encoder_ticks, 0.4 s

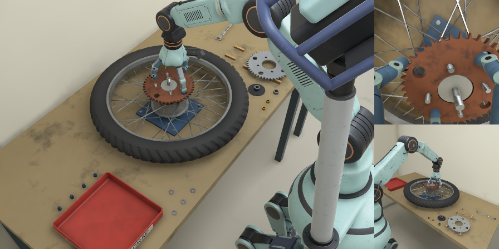R joints -2 31 80 -1 58 -92, 555 19 131, 0 -1 -100, -9 100 -1, 113, tips 0 -57 148, 61 32 147, -59 31 147. Torso joints 194. Base. Camera -168 777 1083, 44 -49 -75, -76 -66 -1
2024,2406,2954,2038,2712,996,113,0,-57,148,61,32,147,-59,31,147,194,0,0,2048

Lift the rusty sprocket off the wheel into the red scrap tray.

2026,2396,2949,2039,2726,995,98,0,-19,140,-4,-1,129,5,-1,128,194,0,0,2048
